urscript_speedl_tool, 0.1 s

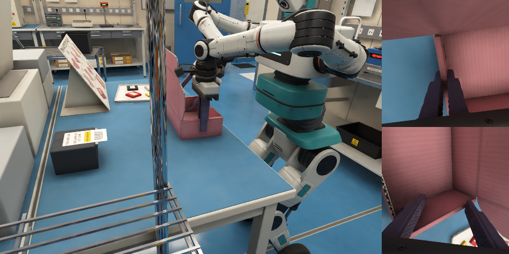R -22 372 983, -63 78 0, -78 -63 -4, 75. L 51 388 781, 0 100 0, -29 0 96, 9. Base. Camera 431, 1 45 89, 100 -3 0

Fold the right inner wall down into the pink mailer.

speedl(in_tool([-0.029, 0.147, -0.201, 0.02, 0.05, 0.04]), a=5) # right
rq_move(133) # right
speedl(in_tool([-0.002, -0.001, -0.005, 0.00, 0.00, 0.00]), a=5) # left
rq_move(158) # left
set_base([0.000, 0.000, 0.00])
